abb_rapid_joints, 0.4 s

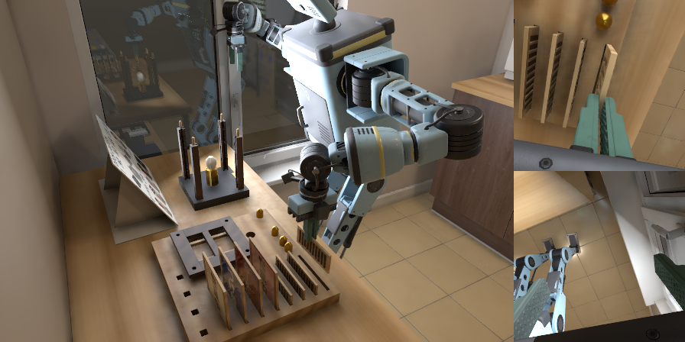R joints 107 93 -59 135 -67 111 -133, 258 -399 346, 0 0 -100, 0 -100 0, 110. L joints 97 96 -95 120 83 -77 -56, 316 491 134, 0 0 -100, -99 -17 0, 5. Torso joints 476. Base. Camera 673 1187 757, -26 -83 -49, -95 31 -1
T_ROB_R: MoveAbsJ [107.2,92.9,-59.3,135.2,-66.9,111.3,-133.2], vmax, fine, tool0;
T_ROB_R: g_MoveTo 110.0;
T_ROB_L: MoveAbsJ [97.2,95.8,-94.7,119.5,83.4,-77.2,-55.8], vmax, fine, tool0;
T_ROB_L: g_MoveTo 4.8;
Set_torso [476.0];
Set_base [0.0,0.0,0.0];

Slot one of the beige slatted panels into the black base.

T_ROB_R: MoveAbsJ [107.1,92.9,-59.2,135.2,-66.9,111.2,-133.3], vmax, fine, tool0;
T_ROB_L: MoveAbsJ [103.3,87.4,-84.6,127.9,91.0,-91.7,-21.0], vmax, fine, tool0;
T_ROB_L: g_MoveTo 0.4;
Set_base [0.0,-0.1,0.0];
